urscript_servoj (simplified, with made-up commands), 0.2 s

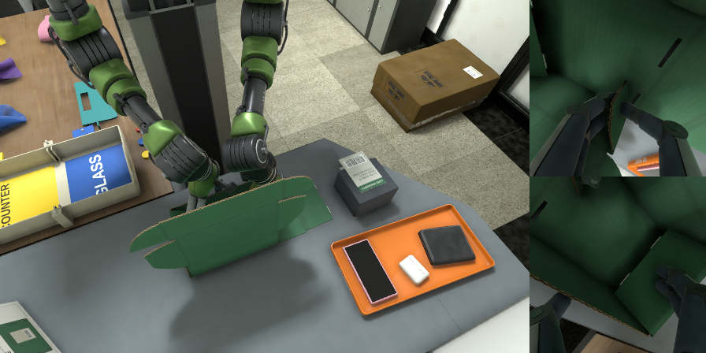R joints -21 1 88 24 -97 61, 440 -63 58, 24 -11 -97, 74 -63 25, 105, tips 0 -61 145, 12 60 147, -12 61 146. L joints -26 6 77 -24 -88 -36, 515 57 41, 38 -22 -90, -28 90 -34, 0, tips 0 10 139, 12 -2 146, -12 -1 145. Torso joints 823. Base. Camera 861 -61 821, -52 18 -84, 34 94 0
right: servoj([-0.3655, 0.0111, 1.5275, 0.4199, -1.6993, 1.0599])
right: rq_move(43)
right: set_thumb([0.000, -0.061, 0.145])
right: set_index([0.012, 0.060, 0.147])
right: set_middle([-0.012, 0.061, 0.146])
left: servoj([-0.4496, 0.0990, 1.3468, -0.4266, -1.5336, -0.6243])
left: rq_move(255)
left: set_thumb([0.000, 0.010, 0.139])
left: set_index([0.012, -0.002, 0.146])
left: set_middle([-0.012, -0.001, 0.145])
set_torso([0.823])
set_base([0.000, 0.000, 0.0000])

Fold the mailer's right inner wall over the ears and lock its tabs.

right: servoj([-0.3564, 0.0118, 1.5179, 0.4252, -1.6982, 1.0496])
right: rq_move(52)
right: set_index([0.012, 0.061, 0.146])
right: set_middle([-0.012, 0.052, 0.148])
left: servoj([-0.4485, 0.1024, 1.3357, -0.4227, -1.5322, -0.6273])
left: set_thumb([0.000, -0.007, 0.131])
left: set_index([0.012, 0.022, 0.131])
left: set_middle([-0.012, 0.021, 0.131])
set_base([0.000, 0.000, -0.0002])
